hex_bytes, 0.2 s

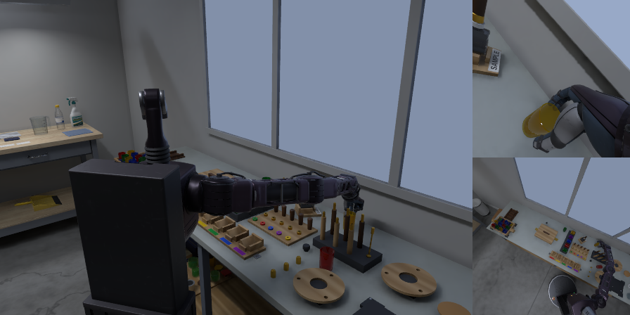R 448 667 1253, 0 100 -1, 63 0 78, 56, tips 13 4 105, 20 74 106, 5 72 105, -8 33 56, -18 32 50. Base. Camera 732, -1 31 95, 100 2 0

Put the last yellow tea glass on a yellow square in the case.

80080080080080080060A80281C8008007D98007FF7CC800800800800800800800800800800
